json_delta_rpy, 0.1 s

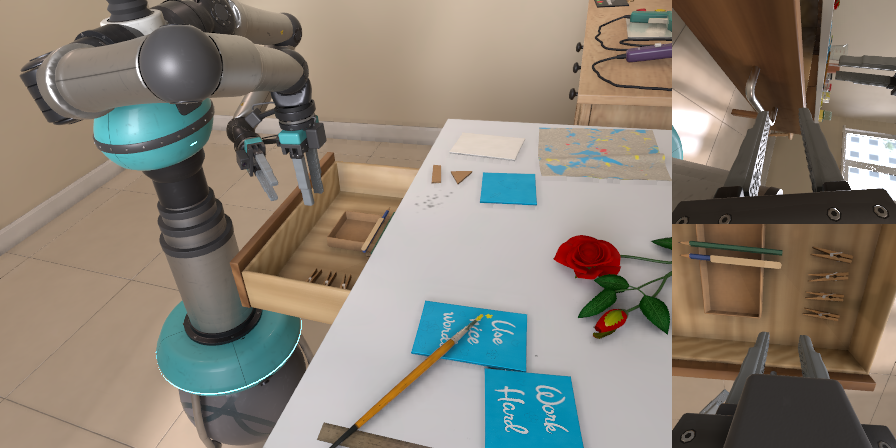R 299 13 160, 5 1 -100, 0 -100 -1, 32. L 141 117 90, 71 -66 -25, 26 -9 96, 32. Camera 714 -717 642, -38 74 -55, 92 39 -12

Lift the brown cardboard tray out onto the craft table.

{"right": {"position": {"x": 5.3, "y": 5.3, "z": -7.0}, "rotation": {"roll": 0.0, "pitch": -1.3, "yaw": 0.0}}, "left": {"position": {"x": 5.1, "y": 9.3, "z": 13.1}, "rotation": {"roll": 2.5, "pitch": -2.7, "yaw": -1.4}}}
